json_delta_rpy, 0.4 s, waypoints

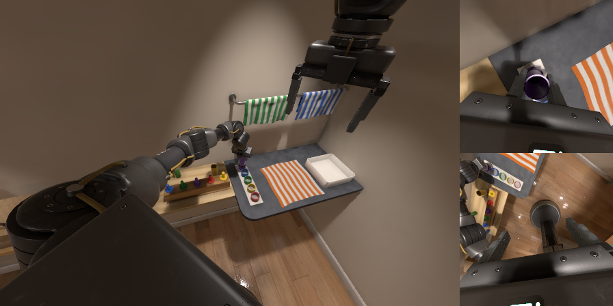R 454 56 618, 0 0 -100, 0 -100 0, 110. L 715 360 103, 33 8 -94, 21 -98 -1, 37. Base. Head 35 44. Camera 118 47 780, 60 41 -69, 57 -82 0

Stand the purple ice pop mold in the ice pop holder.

{"right": {"position": {"x": -0.2, "y": 0.4, "z": 0.0}}, "left": {"position": {"x": -0.2, "y": -0.8, "z": -4.6}, "grip": 0.30}}
